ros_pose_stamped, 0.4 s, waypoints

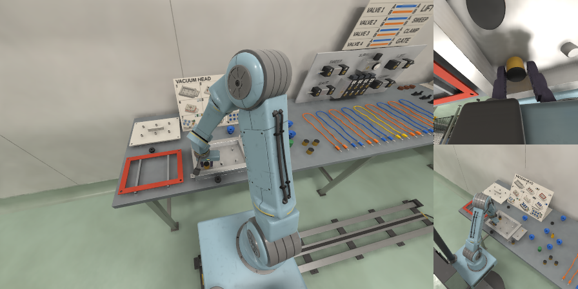R 413 149 34, 0 0 -100, -16 -99 0, 33. Base. Camera 17 168 625, 65 -14 -75, -21 -98 0
pose: {position: {x: 0.4133, y: 0.1491, z: 0.0342}, orientation: {x: -0.997, y: 0.083, z: -0.001, w: 0.001}}
gripper: {position: 0.0329}
base: {forward: 0.0000, left: 0.0000, turn_left: 0.000}

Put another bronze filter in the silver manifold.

pose: {position: {x: 0.4081, y: 0.1149, z: 0.0865}, orientation: {x: -0.996, y: 0.087, z: 0.002, w: 0.002}}
